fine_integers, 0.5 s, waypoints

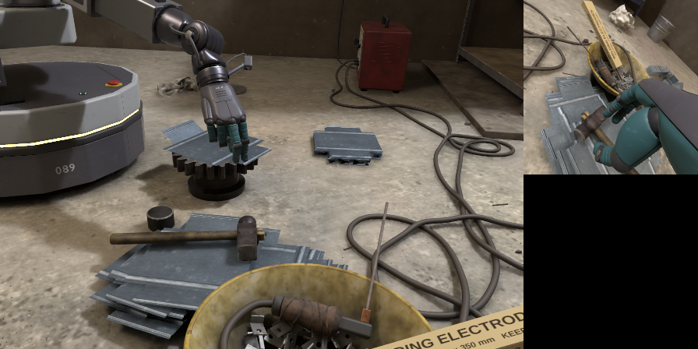R 253 -721 226, 10 -3 -99, -28 -96 1, 38, tips 15 21 122, 24 74 123, 6 74 123, -9 31 78, -19 32 70. Camera -172 -1395 558, 53 73 -43, 81 -58 2
25262,-72105,22588,30878,-4357,1553,3801,1501,2107,12211,2357,7412,12321,601,7403,12272,-885,3115,7842,-1854,3216,7030

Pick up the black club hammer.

19254,-77236,20693,29671,-8982,1575,3819,1464,2034,12229,2366,7381,12304,597,7364,12283,-898,3073,7801,-1740,3283,7038
